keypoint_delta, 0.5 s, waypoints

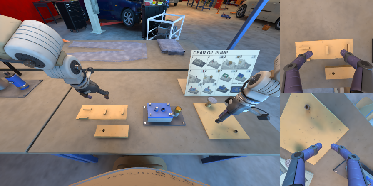R 401 435 218, -1 100 0, -80 -1 -60, 21, tips 0 -19 146, 0 19 146. L -216 373 304, 0 95 31, 100 0 -2, 72, tips 0 45 146, 0 -44 147. Base. Head 0 48. Camera 517, 0 75 67, 100 0 0

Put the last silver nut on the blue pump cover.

R602535460481500514523501485t500499500i500500500 L500500500496500500505500500t500500500i500500500 B500500500
